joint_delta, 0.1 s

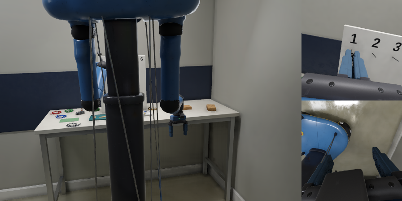R joints 12 -12 99 -2 -96 -36, 318 -274 726, -15 -1 -99, 40 -91 -5, 94. L joints -3 -3 131 -26 -41 -159, 588 256 1163, 97 24 0, 24 -97 0, 8. Torso joints 697. Base. Camera -1098 -151 1283, 97 3 -23, 3 -100 -2

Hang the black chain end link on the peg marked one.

L503506492503503498493 B500500500
